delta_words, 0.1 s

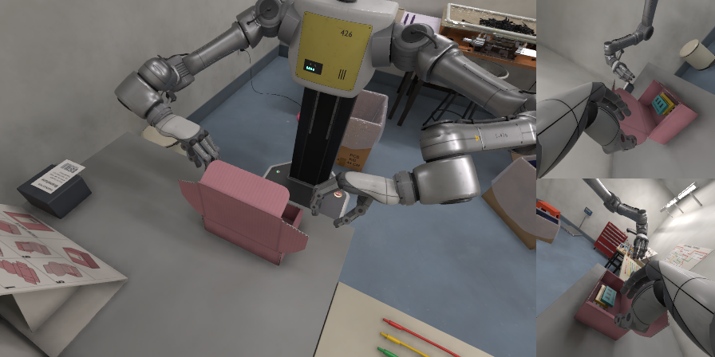R -135 517 519, 31 93 -20, 82 -36 -43, 38, tips 14 23 134, 25 78 135, 6 78 135, -11 79 131. L 163 482 346, -46 87 -18, 82 34 -46, 38, tips 14 -23 134, 25 -78 136, 6 -78 135, -12 -79 131. Base. Camera 1484, 5 74 67, 100 -6 0

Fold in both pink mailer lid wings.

R left 10 near 8 tipnear 7 ccw 6 tipleft 2 open 1t500500500i500500500m500500501r500500500 L left 4 down 5 near 9 tipnear 5 cw 8 tipleft 2 open 1t500500500m500500500
